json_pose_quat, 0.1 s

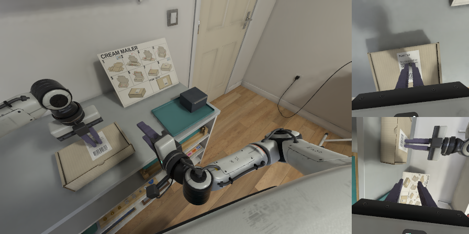R 438 1 161, 90 36 -26, 24 10 97, 51. L 505 198 84, 9 4 -99, 38 -93 0, 12. Base. Head -18 48. Camera 145 -24 542, 64 -21 -74, -31 -95 0
{"right": {"position": [0.438, 0.001, 0.161], "rotation": [0.340, 0.442, 0.657, 0.507], "gripper": 0.051}, "left": {"position": [0.505, 0.198, 0.084], "rotation": [0.011, -0.980, -0.193, -0.050], "gripper": 0.012}, "base": [0.000, 0.000, 0.000], "head": [-0.313, 0.839]}

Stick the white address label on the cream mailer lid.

{"left": {"position": [0.489, 0.191, 0.095], "rotation": [0.011, -0.980, -0.193, -0.052]}}
